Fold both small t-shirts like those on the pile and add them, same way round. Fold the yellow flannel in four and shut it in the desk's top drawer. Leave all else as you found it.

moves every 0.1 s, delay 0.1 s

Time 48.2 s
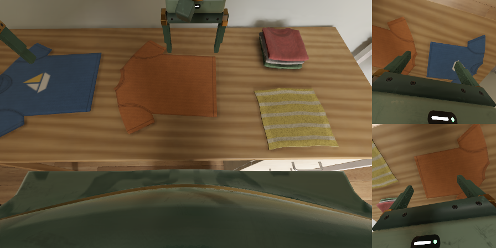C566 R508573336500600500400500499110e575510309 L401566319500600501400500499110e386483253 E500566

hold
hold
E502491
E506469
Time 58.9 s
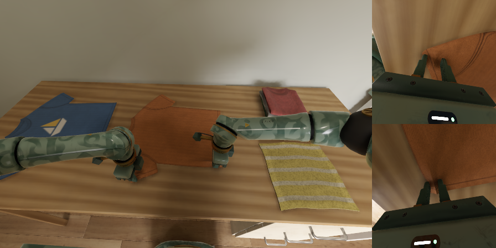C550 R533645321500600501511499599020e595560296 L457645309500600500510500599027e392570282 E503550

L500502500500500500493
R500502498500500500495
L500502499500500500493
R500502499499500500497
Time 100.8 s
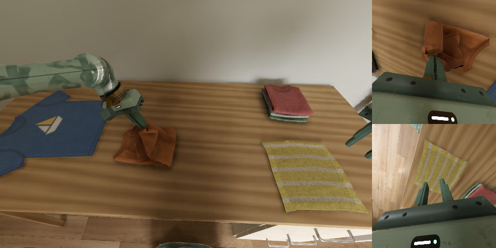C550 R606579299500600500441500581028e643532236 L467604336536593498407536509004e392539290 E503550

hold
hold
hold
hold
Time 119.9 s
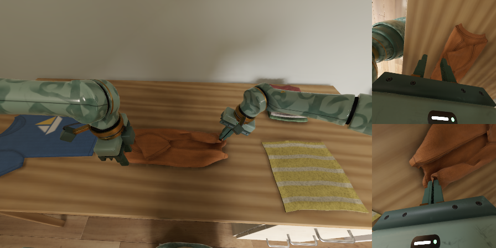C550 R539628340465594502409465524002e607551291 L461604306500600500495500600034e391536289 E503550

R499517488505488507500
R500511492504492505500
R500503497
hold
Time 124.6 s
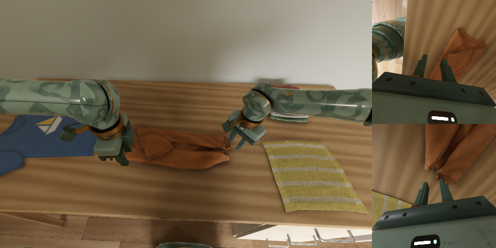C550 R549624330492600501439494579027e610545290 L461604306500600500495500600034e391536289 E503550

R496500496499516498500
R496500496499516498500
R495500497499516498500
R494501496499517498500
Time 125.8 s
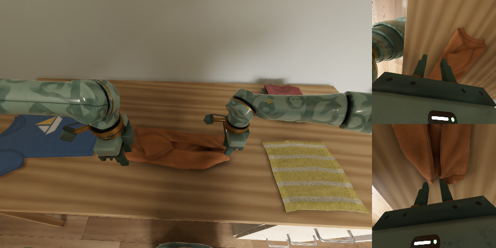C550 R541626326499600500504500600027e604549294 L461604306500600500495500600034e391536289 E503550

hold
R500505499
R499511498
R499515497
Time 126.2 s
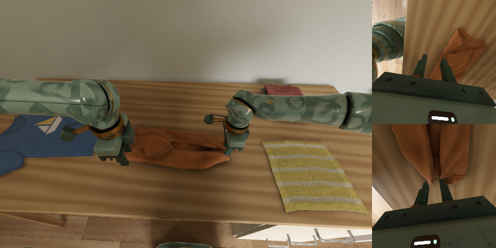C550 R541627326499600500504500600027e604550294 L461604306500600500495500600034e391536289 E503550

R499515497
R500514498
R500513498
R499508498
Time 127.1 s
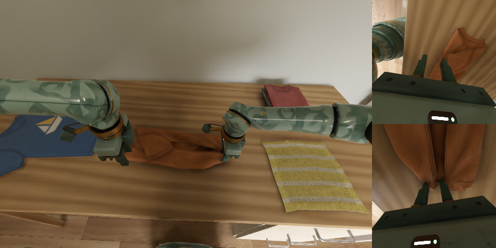C550 R541636324499600500504500600027e602555293 L461604306500600500495500600034e391536289 E503550

hold
R500500500500500500493
hold
R500500499500500500495
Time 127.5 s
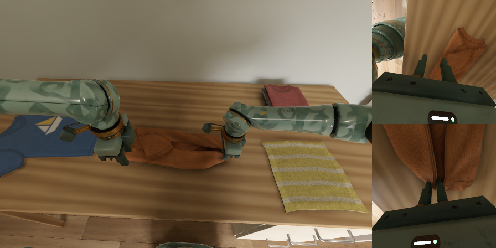C550 R541636325499600500504500600014e602555293 L461604306500600500495500600034e391536289 E503550

R500499499
R500499500500500500497
hold
R500500500500500500497
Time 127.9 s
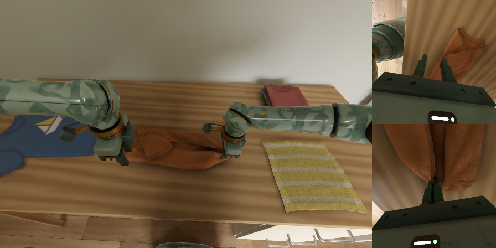C550 R541636325499600500504500600003e602555293 L461604306500600500495500600034e391536289 E503550

hold
hold
R500499499500500500504
hold
hold
R500500500
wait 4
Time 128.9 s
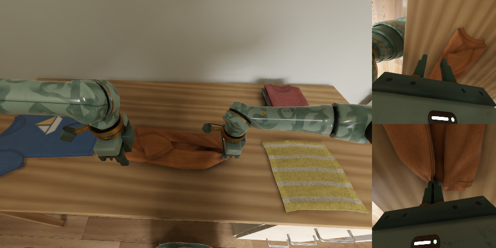C550 R541636325499600500504500600003e602555293 L461604306500600500495500600034e391536289 E503550

R500491499
R499483498
R499480497
R499480496
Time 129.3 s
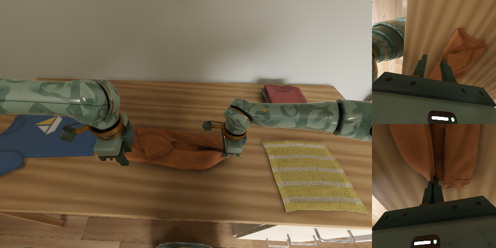C550 R540631324499600500504500600003e603553293 L461604306500600500495500600034e391536289 E503550

R499480495
R499481495
R499482494
R499482493
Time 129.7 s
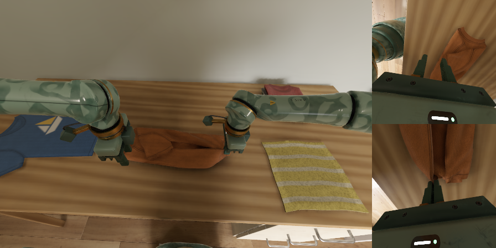C550 R540623322499600500504500600003e604548293 L461604306500600500495500600034e391536289 E503550

R499483492
R499483490
R499483489
R499484489
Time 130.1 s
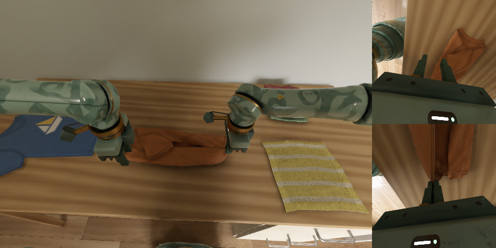C550 R540616319499600500504500600003e606544293 L461604306500600500495500600034e391536289 E503550

R499490493
R500496497
hold
hold
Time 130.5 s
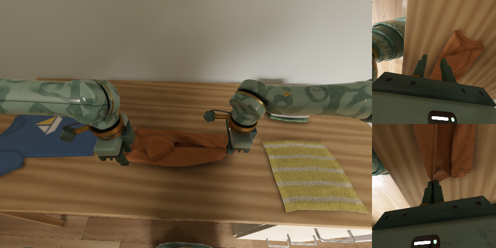C550 R539612316499600500504500600003e607542292 L461604306500600500495500600034e391536289 E503550

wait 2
R499504492
R498508484
R498510481
R498511481
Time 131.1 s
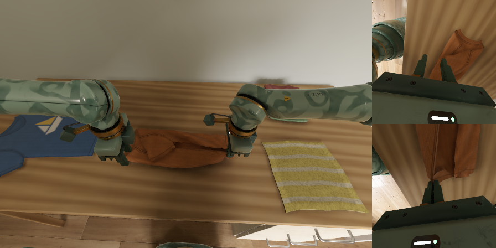C550 R539614313499600500504500600003e608543292 L461604306500600500495500600034e391536289 E503550

R498512482
R498512484
R498513484
R498515485
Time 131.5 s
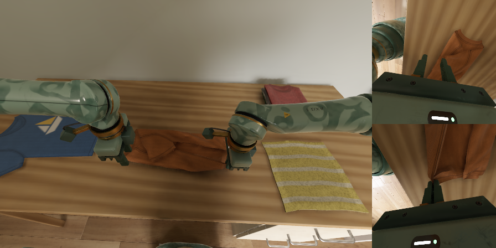C550 R538618307499600500504500600003e608546291 L461604306500600500495500600034e391536289 E503550

R498516486
R498516487
R499517488
R499518489
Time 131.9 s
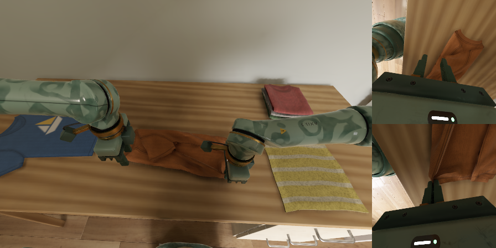C550 R537626300499600500504500600003e607551291 L461604306500600500495500600034e391536289 E503550

R499511493
hold
hold
hold
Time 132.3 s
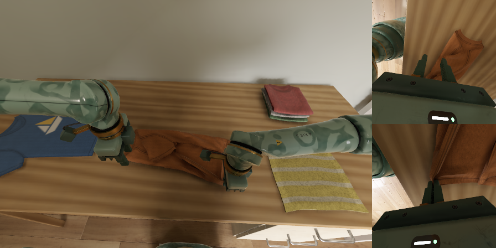C550 R537631297499600500504500600003e607554291 L461604306500600500495500600034e391536289 E503550

R502492504498500500500
R504484507495500500500
R504483510494500500500
R504486512493500500500
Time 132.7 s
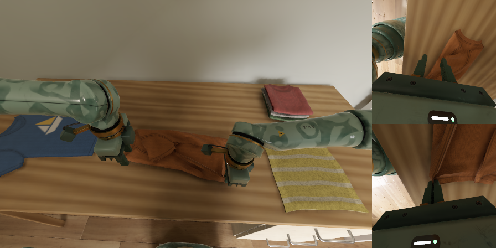C550 R538627299499600496504504600003e608552291 L461604306500600500495500600034e391536289 E503550

R504489515492500500500
R504492517492500501500
R504496518492500501500
R504499518492501500500
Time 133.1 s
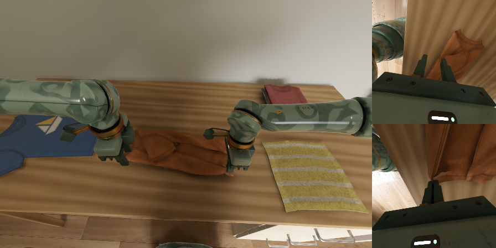C550 R540623306498599484504516599003e607549292 L461604306500600500495500600034e391536289 E503550

R503503518492502500500
R503507517492502500500
R503509516492501500500
R503510516492501500500
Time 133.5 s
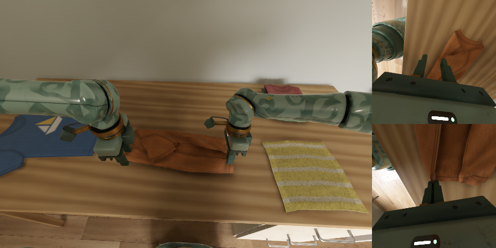C550 R541625313498596472506528596003e603549294 L461604306500600500495500600034e391536289 E503550

R503512514493502500500
R503513513494501500500
R503515511494501499500
R502515510495501499500
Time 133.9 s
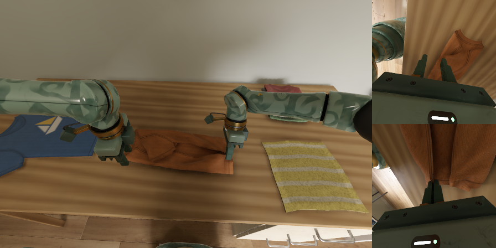C550 R542630320498592462507538592003e597552297 L461604306500600500495500600034e391536289 E503550

R501510505497501500500
hold
hold
R500499500
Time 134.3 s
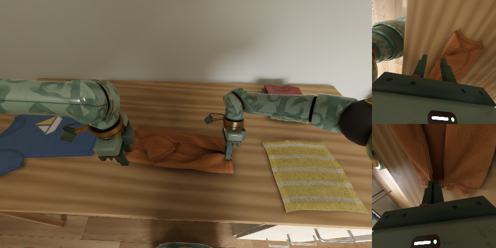C550 R543634321497591458509542590003e592555298 L461604306500600500495500600034e391536289 E503550

hold
R500500500500500500519
R501500499502500500500
R501499499504500500500
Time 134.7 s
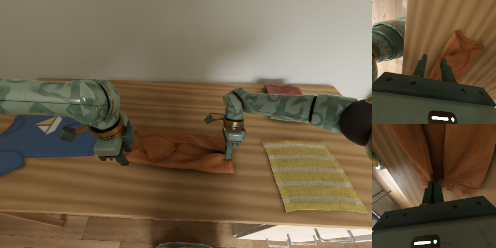C550 R543634322497591458509542591017e592555298 L461604306500600500495500600034e391536289 E503550

R501498499506500499500
R501499499506500499500
R501499499505500500500
R501499499505500500500
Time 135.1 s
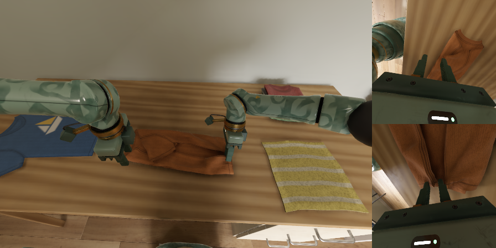C550 R543634321498594466509534594022e595554297 L461604306500600500495500600034e391536289 E503550

hold
hold
hold
R501498505506498500500
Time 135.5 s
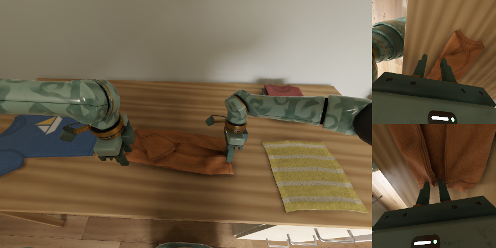C550 R544633321498595469509531595022e597554296 L461604306500600500495500600034e391536289 E503550

R502495510512495501500
R502493507514492501500
R503493502512490500500
R503491500511489500500
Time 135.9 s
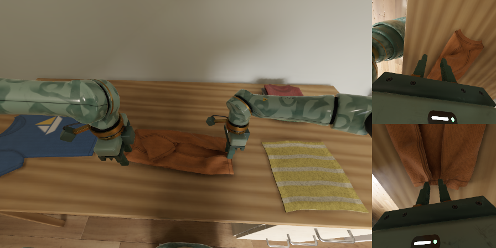C550 R544632324499599485500515599022e601552295 L461604306500600500495500600034e391536289 E503550

R503490499510488500500
R504488497509488499500
R505487496509488499500
R505486495510488500500
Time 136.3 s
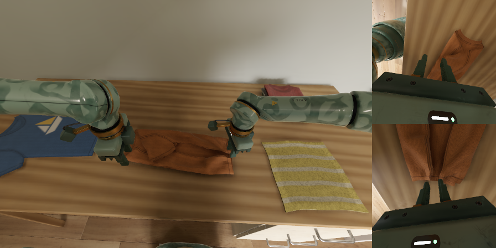C550 R546627324502600499483501599022e605547293 L461604306500600500495500600034e391536289 E503550

R505485493510487500500
R505483491509488499500
R504484490508489499500
R503490493505493500500
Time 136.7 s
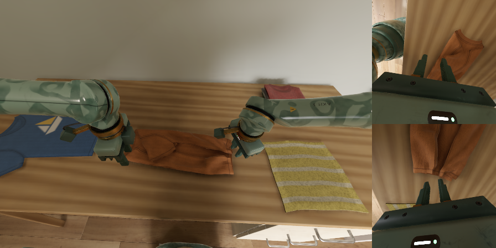C550 R548620321501599514465487593022e611542290 L461604306500600500495500600034e391536289 E503550

R501496497502497500500
hold
hold
hold
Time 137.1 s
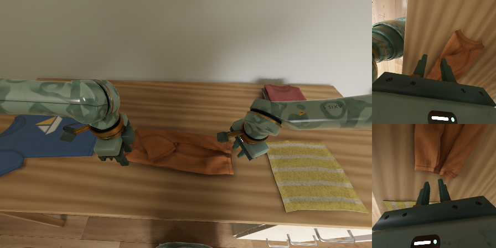C550 R548618320500598518461484591022e614540288 L461604306500600500495500600034e391536289 E503550

R501499499
Re502502500 L500499499e500500501
R500499500e502504501 Le499501502
Re503506502 L500499500e499504502
Re503507502 Le498506502
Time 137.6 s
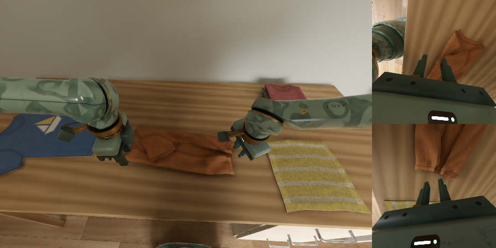C550 R549617319500598517461484591022e614539287 L461602305500600500495500600034e391534289 E503550

R500499499e503508503 Le498507503
Re504508504 Le498507503
Re504510504 Le498508503
Re504510503 Le499508503
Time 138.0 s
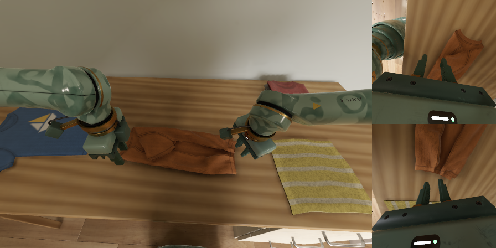C550 R548609316500598517461484591022e615535286 L461594302500600500495500600034e390530287 E503550

Re503509503 Le499508503
Re503509504 Le499507503
Re503511504 Le499508503
R500501500e503511504 L500501500e499509503
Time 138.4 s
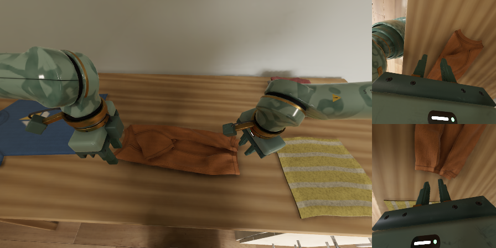C550 R548600312500598518461484591022e617531283 L461586298500600501495499600034e389525284 E503550

R500500500e502508504 Le500508503
Re502507503 Le500506503
R500500500e501505502 Le500504502
Re499503502 L500500500
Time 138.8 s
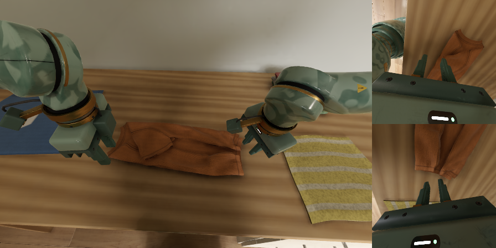C550 R548593308500598517461484591022e618527281 L460578294500600500495500600034e388520282 E503550

R500501499
hold
hold
hold
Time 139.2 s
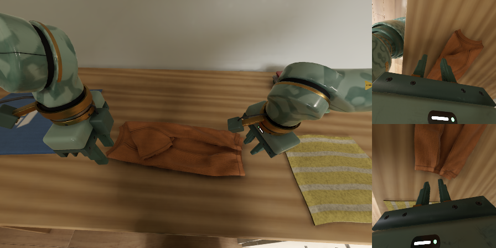C550 R548591308500598517461484591022e618527280 L460576294500600500495500600034e388519281 E503550

R500500498501496499520 L506502509500507500508
R499500496502492498500 L513503518500514500500
R499500495502490498500 L517503522500516500500
R499501495501490498500 L517503521500516500500
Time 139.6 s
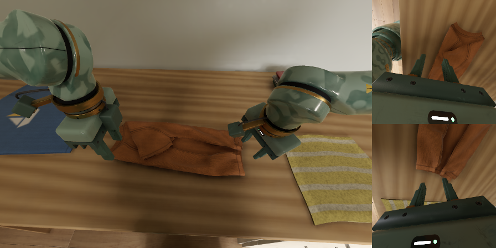C550 R548592307501598519454483587042e618526280 L464577299500600500508500600042e391520284 E503550

R499500495502491497500 L517504520500517500500
R498500495502491497500 L519504519501517499500
R498501496502490498500 L520504519501516499500
R499501496502490498500 L520504518501516500500
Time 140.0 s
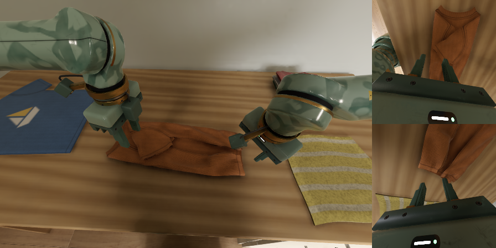C550 R547592305501598522442483579042e617525281 L472579308500600500533500595042e399523292 E503550

R499501496502491498500 L521504516500516500500
R499501496501491498500 L522504515500516499500
R498501496501490497500 L523505514501517499500
R498501497502490497500 L523505513501517500500
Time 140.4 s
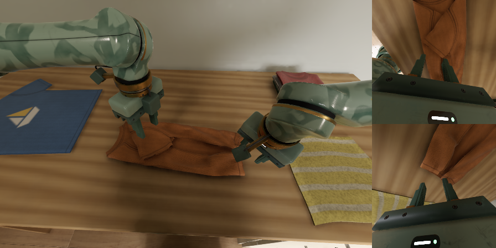C550 R547593303501597524430483570042e617524281 L481581315500600499554501584042e409527298 E503550

R498501497502491498500 L524504512501516500500
R498501497502491498500 L525505511501516500500
R498501497502491497500 L526505509500516499500
R498501498502490497500 L528505509500516499500
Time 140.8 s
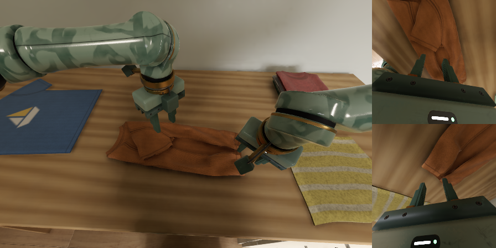C550 R546593302501596528420484559042e616523282 L491583320499600500573501568042e419530303 E503550

R498501498502491497500 L531505509501516500500
R498502497502491497500 L534505508501517500500
R498502497502491497500 L536505507501517499500
R497501498502491497500 L537506507501516499500
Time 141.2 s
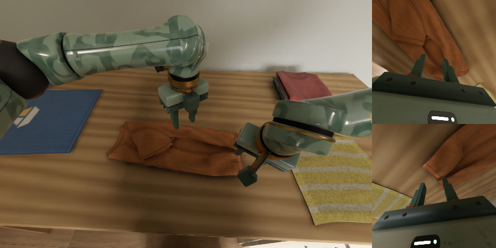C550 R545594301502595531412487546042e614522283 L505586324499600499588501548042e433534307 E503550

R497501498502491497500 L538506506501516499500
R497502498502490497500 L538506506501516500500
R497503498502490497500 L537507505501516500500
R497503498502491497500 L535507504501516499500
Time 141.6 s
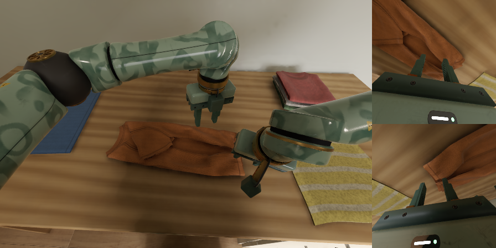C550 R543595301502594534406490533042e612521284 L521589326499600500597501526042e450539307 E503550

R497503498502491496500 L532508503501517499500
R497503499502491496500 L529508502501516499500
R498504499501492497500 L525510501501514499500
R498505500501493498500 L522510500501512499500
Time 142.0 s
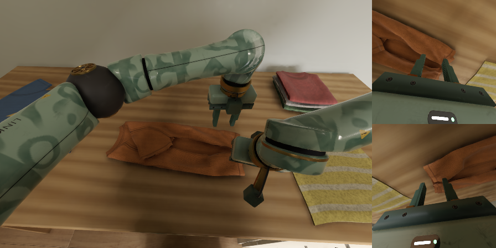C550 R542597300502593537402494520042e609520286 L535592327499600500600501502042e465543305 E503550

R498506500500494498500 L519512499501509500500
R498508500500495498500 L517514499501507500500
R498509499500496499500 L514517498500506499500
R498509499500496499500 L511516497500506499500
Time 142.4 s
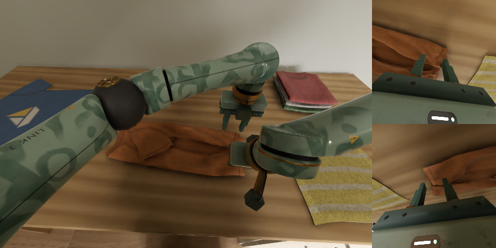C550 R542600301502593538401497511042e607520287 L542598327499600500599501488042e474547301 E503550

R499505500 L506510498
L502503499501501500500
R500500499
hold
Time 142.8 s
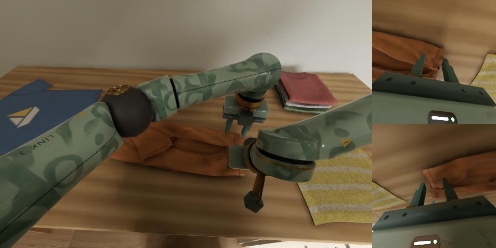C550 R541602301501593537400498509042e607522288 L545602326500600500599500484042e478550299 E503550

R499501499 L500501500
R498508499 L501509500
R498516499 L502518499
R499517499 L501519500
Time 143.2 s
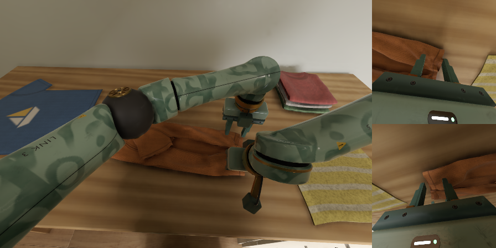C550 R541605300501593537400498509042e606523289 L545605327500600500599500484042e478551299 E503550

R500514499 L500514500
R500510499 L500509499
R500507499 L500507499
hold
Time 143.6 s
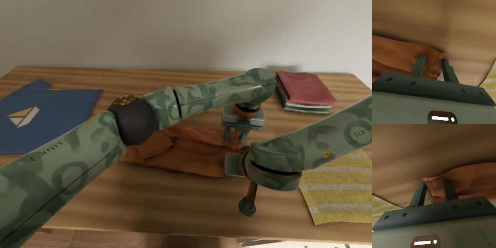C550 R541610300501593538400498509042e605527291 L545611327500600500599500484042e479554297 E503550

R500503500
L500503500
hold
R500503500500500500493 L500503500500500500493
hold
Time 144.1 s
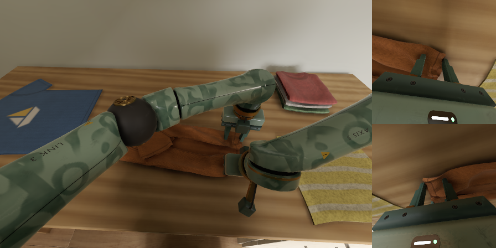C550 R541610300501593538400498509042e605528291 L545611327500600500599500484042e479555298 E503550

L500503500500500500493
R500503500499500500493
L500503500499500500493
R501503500499500500493
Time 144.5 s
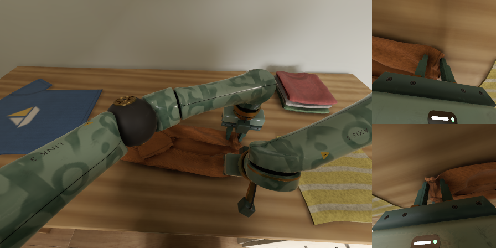C550 R541610300501593538400498509028e604527291 L545611327500600501599501484025e479555298 E503550

L499503500500500500493
R501503500500500500493
L500503500500500500493
R501503500499500499494
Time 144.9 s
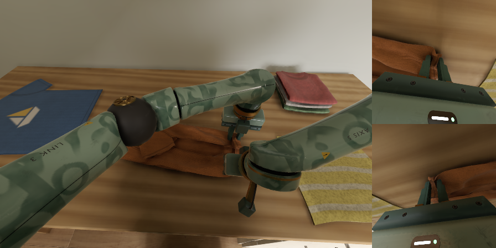C550 R541610300501592538400497509016e605528291 L545611327500600500599500484013e479555298 E503550

L500503500500500500495
R501503500500500500496
L499503500499500500497
R501503500499500500497
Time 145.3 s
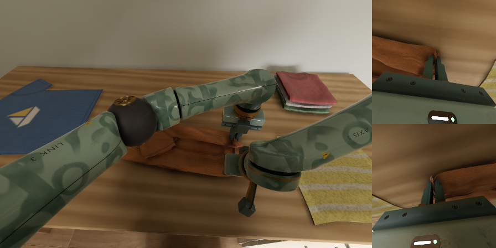C550 R541610300501592538400497508007e605528291 L546611327500600501599500484004e479555297 E503550

R501503500
hold
R502503500500501499500 L500503500500500500497
hold
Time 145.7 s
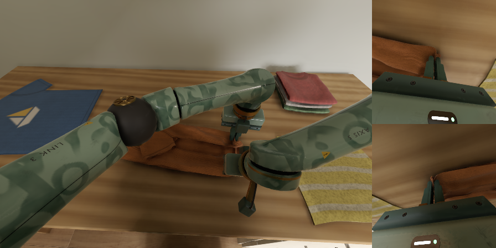C550 R540610300501593538400497508005e605528291 L545611327500600500599500484004e479555298 E503550

R501503500500500499504
L500503500500500500504
hold
hold
hold
